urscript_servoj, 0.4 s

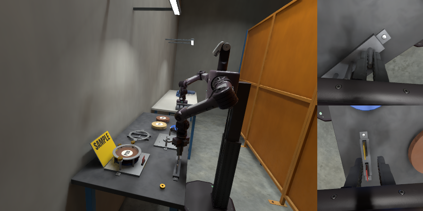R joints 107 75 -126 128 -72 -8 50, 337 -301 156, 0 0 -100, 100 0 0, 25. L joints 54 85 -92 118 -57 -19 72, 293 363 54, 0 0 -100, -71 -71 0, 9. Torso joints 864. Base. Camera 281 1320 624, 17 -95 -25, -98 -20 7
servoj([1.8699, 1.3115, -2.1983, 2.2285, -1.2527, -0.1439, 0.8691]) # right
rq_move(197) # right
servoj([0.9434, 1.4913, -1.6026, 2.0629, -0.9942, -0.3347, 1.2561]) # left
rq_move(234) # left
set_torso([0.864])
set_base([0.000, 0.000, 0.0000])

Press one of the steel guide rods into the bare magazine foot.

servoj([1.8323, 1.3147, -2.1679, 2.2234, -1.2532, -0.1539, 0.8635]) # right
servoj([1.1717, 1.4951, -1.8302, 2.0730, -0.9908, -0.3240, 1.2685]) # left
rq_move(254) # left
set_torso([0.867])
set_base([0.000, 0.000, 0.0003])
